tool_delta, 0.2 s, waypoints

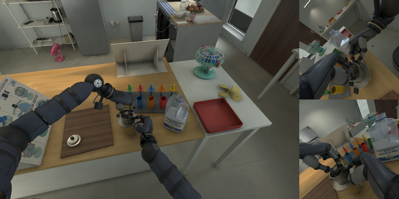R -75 607 412, -72 42 55, 61 0 79, 1, tips 15 35 124, 16 57 125, 7 45 63, -10 43 56, -22 42 51. L -115 583 438, -1 100 0, -99 -1 -14, 8, tips 16 -35 124, 24 -60 126, 6 -55 124, -10 -42 56, -22 -41 51. Base. Head 10 48. Camera 1621, 0 74 67, 100 0 0

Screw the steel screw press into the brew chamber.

R500501500500500500499t505525489i505476488m500500500r500500500l501499501 L501499500501500555492t500480492i498513495m500506497r500500500l501501500 B500500500 E500500
